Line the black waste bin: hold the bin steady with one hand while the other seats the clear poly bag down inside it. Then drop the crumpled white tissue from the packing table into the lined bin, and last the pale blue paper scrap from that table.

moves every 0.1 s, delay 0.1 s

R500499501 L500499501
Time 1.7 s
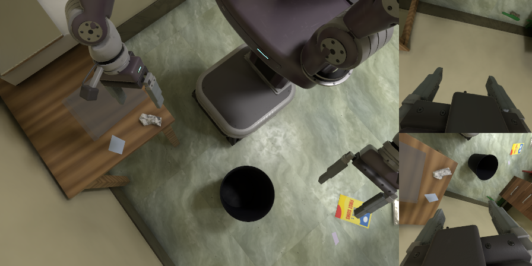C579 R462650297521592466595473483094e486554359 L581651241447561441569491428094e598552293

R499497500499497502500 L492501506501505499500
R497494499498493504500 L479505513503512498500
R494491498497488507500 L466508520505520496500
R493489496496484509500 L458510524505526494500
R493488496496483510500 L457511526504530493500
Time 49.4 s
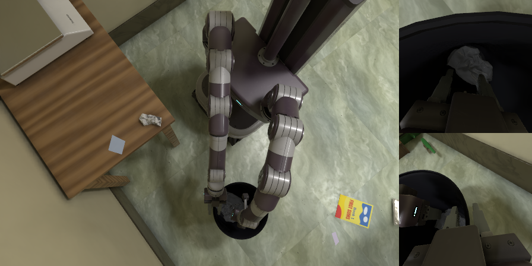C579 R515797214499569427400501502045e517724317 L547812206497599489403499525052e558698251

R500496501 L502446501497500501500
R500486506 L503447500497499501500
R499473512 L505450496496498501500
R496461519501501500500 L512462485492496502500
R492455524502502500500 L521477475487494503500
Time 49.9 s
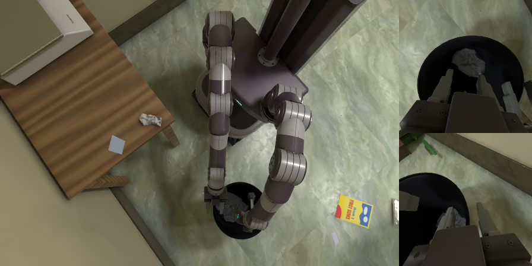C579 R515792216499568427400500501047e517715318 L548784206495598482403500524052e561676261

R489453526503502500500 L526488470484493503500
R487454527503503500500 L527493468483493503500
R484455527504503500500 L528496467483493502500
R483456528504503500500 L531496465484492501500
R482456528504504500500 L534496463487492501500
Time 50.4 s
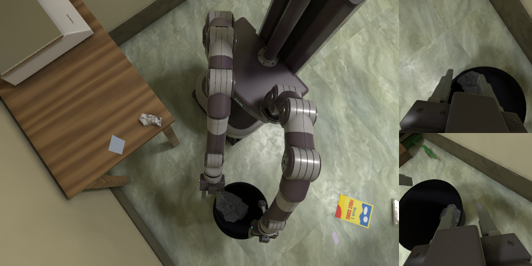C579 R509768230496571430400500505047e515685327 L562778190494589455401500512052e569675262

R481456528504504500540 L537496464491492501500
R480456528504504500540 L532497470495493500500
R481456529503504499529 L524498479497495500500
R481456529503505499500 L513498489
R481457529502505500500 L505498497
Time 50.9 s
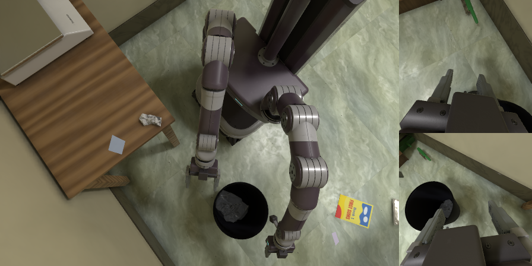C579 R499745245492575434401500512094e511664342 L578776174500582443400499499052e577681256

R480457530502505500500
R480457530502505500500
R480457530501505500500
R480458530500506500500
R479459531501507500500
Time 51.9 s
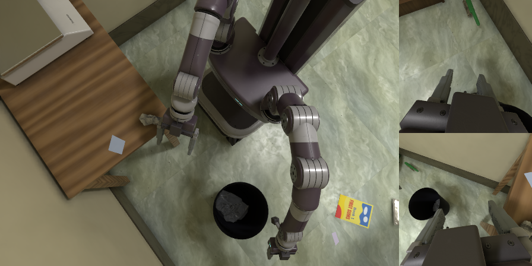C579 R477702278479577440406500533094e511643377 L579776173501582443400500498052e577682256

R468483544504512499500
R469490542504512498500
R475500532504509498500
R483508519503506499500
R491507509502504500500
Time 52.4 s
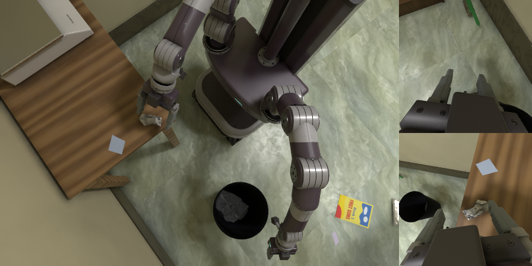C579 R462695299471581449413501550094e513641388 L579776173501582442400500498052e577682256

hold
hold
hold
R498505501
R495512501
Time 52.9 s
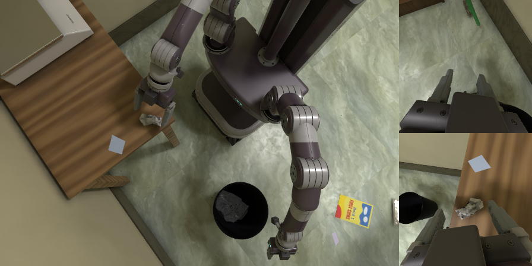C579 R459697301470582452415500553094e513641387 L579776173501582442400500498052e577682256

R493518500499501500500
R494521500
R497518500500501500500
R498513500500500500460
R499507500500500500460
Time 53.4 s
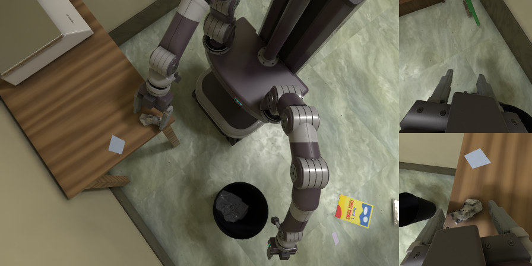C579 R456707300469582452416500554094e511642385 L579776173501582442400500498052e577682256

R500503500500500500460
R500501500500500500490
R500501501500500500490
R499501500500500500490
R499501500500500500490
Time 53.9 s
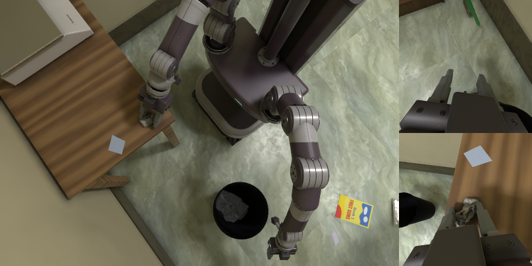C579 R456709300469582452416500554045e510642384 L579776173501582442400500498052e577682256

R500500500500500500490
hold
R500500501
R500500501500500500490
R500500501500500500490
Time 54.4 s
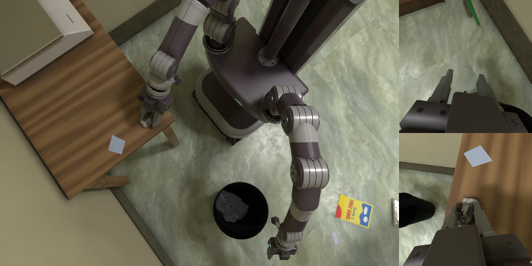C579 R456709300469582452416500554036e510642384 L579776173501582442400500498052e577682256

R500500501500500500490
R500500501500500500490
R500500500500500500490
R500500500500500500491
R500500501500500500495
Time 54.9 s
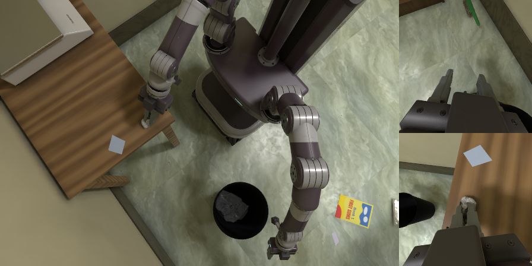C579 R456709300469582452416500554011e510642384 L579776173501582442400500498052e577682256

R500500501499500500495
hold
R500499501500500500500
R501496501
R504485500500499500500
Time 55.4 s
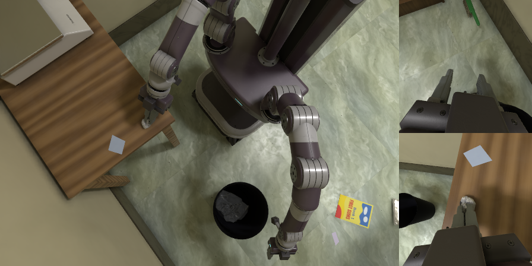C579 R456709300469582452416500554007e510642384 L579776173501582442400500498052e577682256

R511476495500497500500
R524479482499492500500
R535490471499489500500
R539500465499487500500
R539508463499487500500
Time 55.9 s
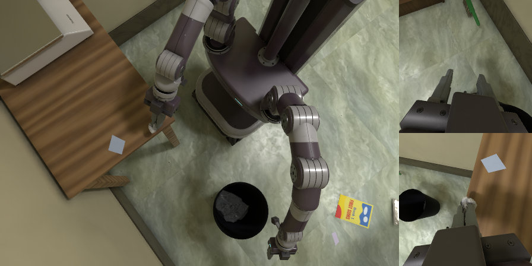C579 R466701293474582449411500545007e512642383 L579776173501582442400500498052e577682256

R538515464498488500500 L500499500
R537519465498489500500
R536523466499489500500
R535526467499490500500
R534528469498491499500
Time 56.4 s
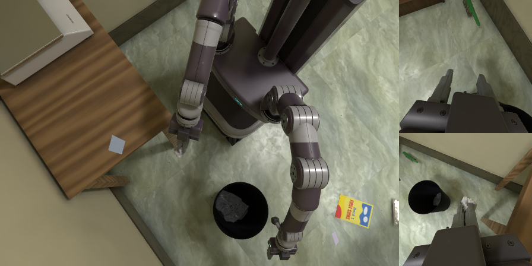C579 R486710273484581444403499525007e512645371 L579776173501582442400500498052e577682256

R533530470498491499500
R533532470499492499500
R532533471499492500500
R531533471498493500500
R531533471497493500500
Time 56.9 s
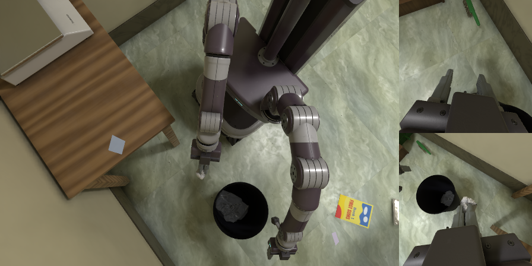C579 R504727256493581441401499510007e514654354 L579776173501582442400500498052e577682256

R532532471497493499500
R532532471497494499500
R532532471496494500500
R532532470496494500500
R532532470496494499500
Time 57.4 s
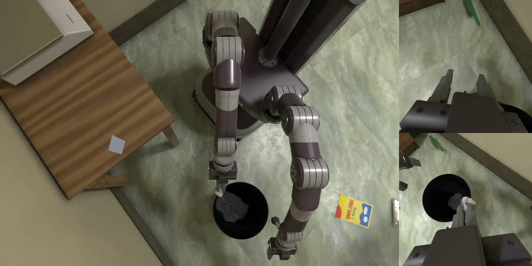C579 R519743242500579439400500500007e519668338 L579776173501582442400500498052e577682256

R532532470495494499500
R531533471495495500500
R529535473495496499500
R527538475495496499500
R523541477495496499500
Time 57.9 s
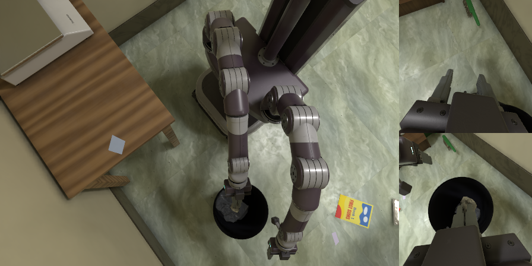C579 R537763224507574434401500489007e526689325 L579776173501582442400500498052e577682256

R519545481
R513545486497498500500
R507537492
R502526497498500499540
R500513500499500499540
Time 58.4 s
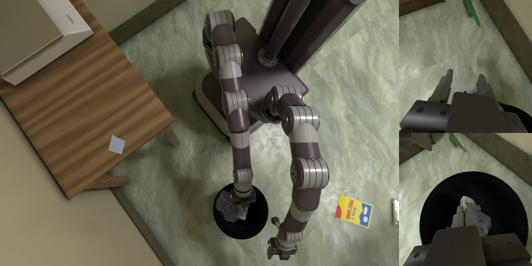C579 R546786215511571431401500485007e531716318 L579776173501582442400500498052e577682256

R500503500499500500534
hold
R500499501500500500500
hold
hold
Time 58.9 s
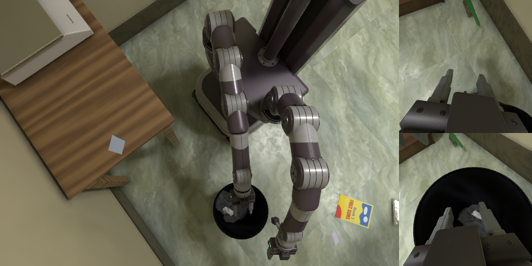C579 R546790215511571430401500485056e531720318 L579776173501582442400500498052e577682256

hold
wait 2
R500497501
R499485503
R497471506
R491459510500501500500 L500498501
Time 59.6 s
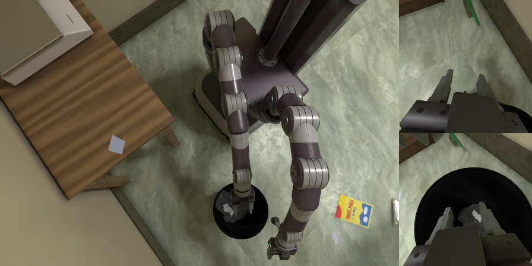C579 R546788216511571430401500485056e531717318 L579776173501582443400500498052e577682256

R484453514501502500500
R476452516501504500500
R469455518502505500500
R465460520503506500500
R462462520503506501500
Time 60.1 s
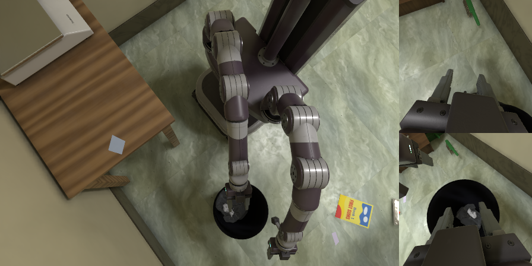C579 R538767222508571430401500489056e526691324 L579776173501582443400500498052e577682256

R460464520502507501500
R458466521502507500529
R457466521502507500500
R458465521502508500500e485470518 Le500502499
R458466521502508500500
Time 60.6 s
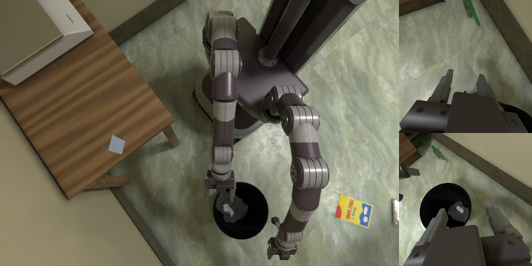C579 R515746233499574432400500501085e517672335 L579776173501582443400500498052e577682256

R458466521502508500500
R458467521501508500500
R458465521501509501500
R458466522501509501500
R458466522501509500500
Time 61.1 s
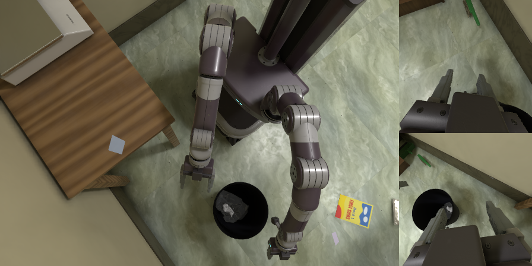C579 R493728244490575435401500516085e510659346 L579776173501582442400500498052e577682256

R458466522501509500500
R457466522500509500500
R457468523500510500500
R456469524501510500500
R455471524501510500500
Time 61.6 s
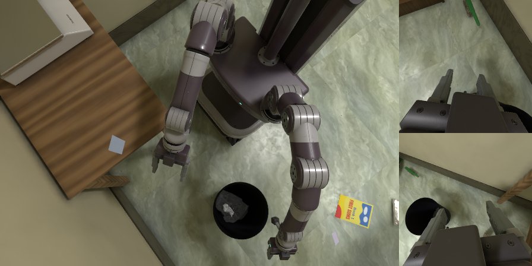C579 R471711256480576438405501532085e504652356 L579776173501582442400500498052e577682256

R453475525502511500500
R451480526502511500500
R450486526503511499500
R449492527504512499500
R451499526504512498500
